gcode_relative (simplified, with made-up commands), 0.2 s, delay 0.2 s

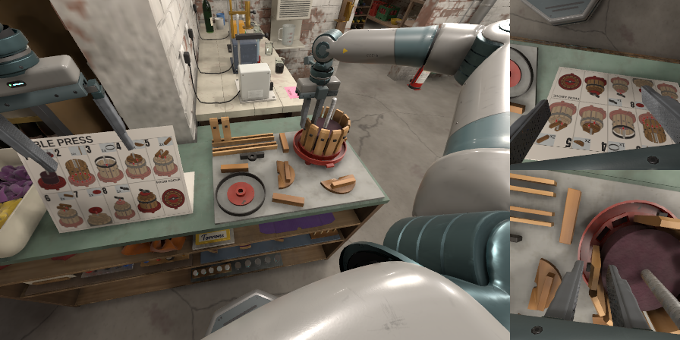R 582 -484 165, 0 0 -100, -28 -96 0, 33. L 520 143 334, 0 0 -100, 0 100 0, 128. Base. Camera 125 -35 609, 58 -28 -76, -44 -90 0

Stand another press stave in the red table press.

T1 G91 G1 X13.9 Y19.7 Z25.2 A0.0 B0.0 C6.5 S32.8
